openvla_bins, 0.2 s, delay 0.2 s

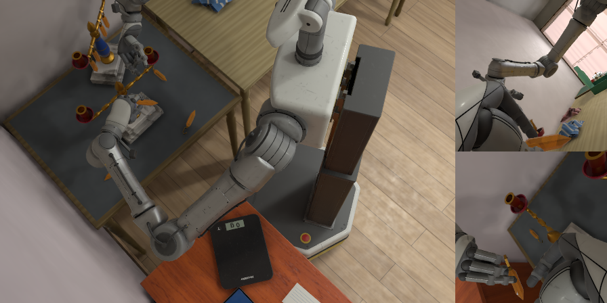R -279 -268 1583, 52 85 -7, -64 44 62, 16, tips 15 27 134, 16 73 136, 7 47 80, -11 43 71. L -284 -159 1602, 29 -35 89, -19 89 41, 4, tips 16 -36 134, 17 -64 136, 7 -48 68, -11 -46 60. Base. Camera 1702, -7 -38 -92

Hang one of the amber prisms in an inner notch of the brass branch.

127 135 122 110 137 122 40 128 128 128 128 128 128 128 128 128 128 128 128 129 116 108 144 117 149 0 128 128 128 128 128 128 128 128 128 128 128 128 128 128 128
